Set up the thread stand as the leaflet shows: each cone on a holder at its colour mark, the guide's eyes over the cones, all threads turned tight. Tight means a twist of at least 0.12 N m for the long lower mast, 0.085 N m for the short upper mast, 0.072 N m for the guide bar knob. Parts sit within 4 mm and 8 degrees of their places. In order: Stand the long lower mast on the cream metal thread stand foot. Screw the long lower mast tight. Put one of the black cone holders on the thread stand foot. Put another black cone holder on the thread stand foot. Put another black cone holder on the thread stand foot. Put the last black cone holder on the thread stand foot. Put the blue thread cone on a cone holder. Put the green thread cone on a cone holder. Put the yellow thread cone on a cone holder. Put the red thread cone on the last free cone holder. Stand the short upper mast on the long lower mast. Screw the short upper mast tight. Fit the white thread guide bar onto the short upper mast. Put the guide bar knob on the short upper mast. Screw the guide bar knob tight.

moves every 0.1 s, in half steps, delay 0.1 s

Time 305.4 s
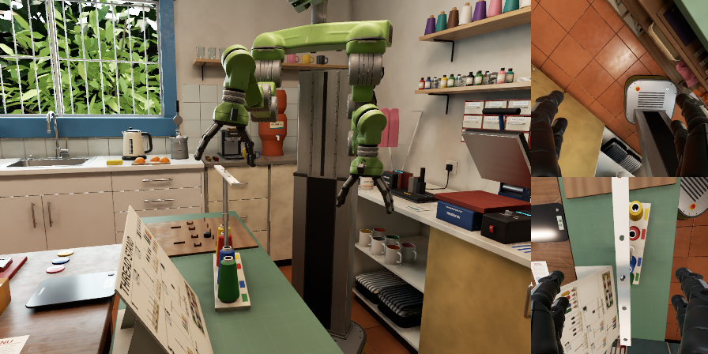C510 R468533492485599496595515527126t518426647i518574647m482574646r482426647e487490569 L570570514500600500411500546126t518574647i518426647m482426647r482574647e582531587

R510470521500502500500t500513500i500488500m500487500r500512500
R525480544500504500500i500488500m500488500
R542516571501508498500t500508499i500489499m500489499r500510499
R556548589502510496500t500505500i500489500m500488500r500510500
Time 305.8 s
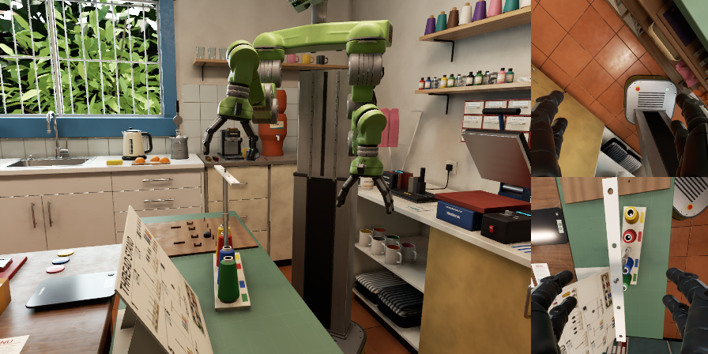C510 R472530498485599496596515525108t518438647i518562647m482561647r482437647e488490573 L570570514500600500411500546126t518574647i518426647m482426647r482574647e582531587

R558560597503510495500t500505500i500489500m500488500r500511500
R551568598503512495500t500505500i500488500m500487500r500512500
R536574597503512495500t500507500i500488500m500488500r500511500
R513580594503514495500t500508500i500488500m500488500r500511500
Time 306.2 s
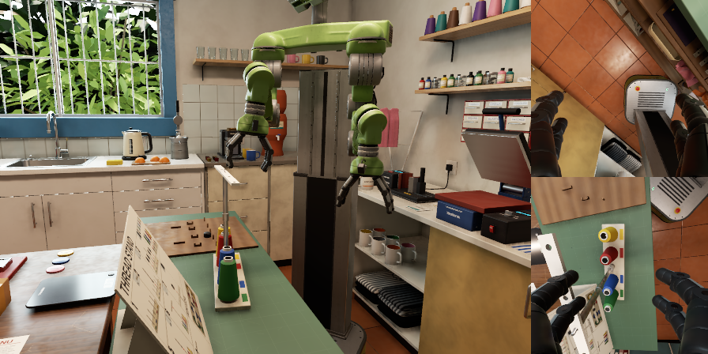C510 R483543517488599497598512518088t518445647i518549647m482547646r482450647e493502590 L570570514500600500411500546126t518574647i518426647m482426647r482574647e582531587

R487584592503514495500t500508500i500488500m500488500r500512500
R461588586505514496500t500508500i500488500m500488500r500512500
R440586577503514495500t500509500i500489500m500495500r500512500e490542569
R430582572503514495500t500509500i500495500m500495500r500505500
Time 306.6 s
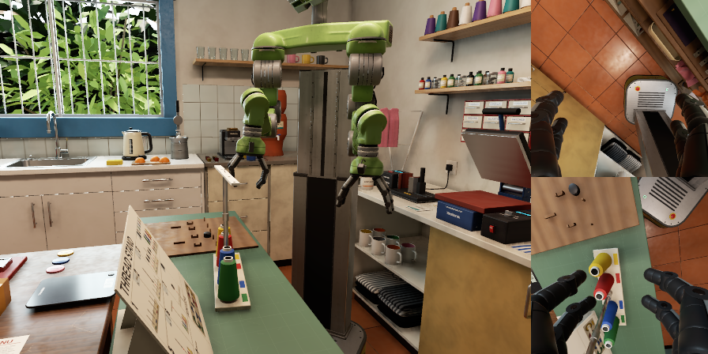C510 R479560535491600499599509508064t518455647i518535647m482534647r482464647e493516609 L570570514500600500411500546126t518574647i518426647m482426647r482574647e582531587

R426580570501514494500t500510500i500496500m500497500r500505500
R425580567500514496500t500508500i500499500m500499500r500501500
R425580567499514497500t500503499i500492499m500493499r500508499
R425578567501514498500t500502500i500499500m500499500r500502500
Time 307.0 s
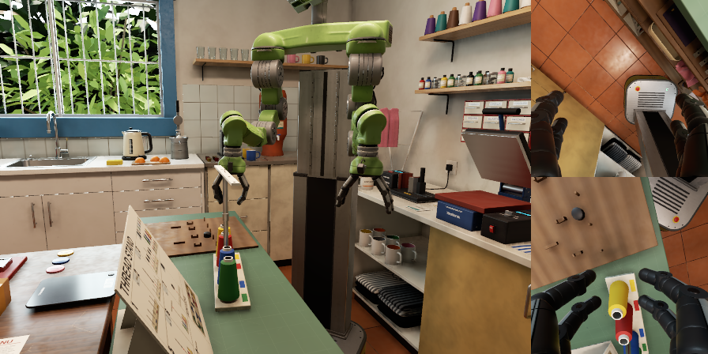C510 R463578550496600500600504498049t518466647i518531647m482531647r482469647e491524621 L570570514500600500411500546126t518574647i518426647m482426647r482574647e582531587

R427578568501514498500t500502500i500499500m500499500r500502500
R428578566499512497500t500506499i500495499m500495499r500505499
R429576565499512497500t500502500i500502500m500501500r500499500
R438564556499512497500t500502500i500502500
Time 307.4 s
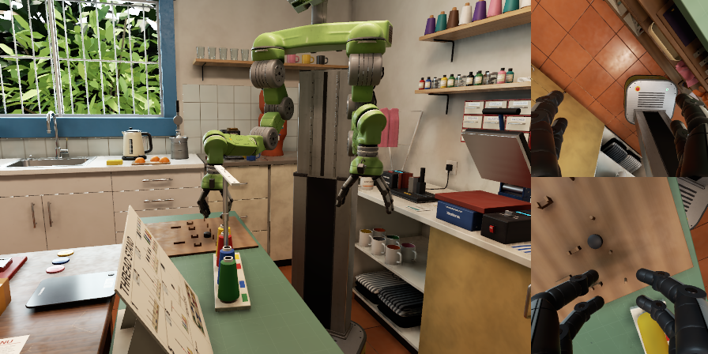C510 R447595564499600500599501488040t518470646i518526646m482527646r482474646e491530627 L570570514500600500411500546126t518574647i518426647m482426647r482574647e582531587

R454548542
R474528525500504500500
R490510511
R498500504
